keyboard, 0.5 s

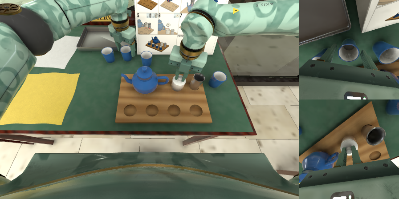R 125 369 290, 1 100 0, 94 -1 -34, 17. L -118 401 481, -1 100 -1, 87 1 -50, 75. Base. Head 0 63. Camera 1270, 0 89 45, 100 0 0

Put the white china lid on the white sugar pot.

R> f2 x5 L> f4
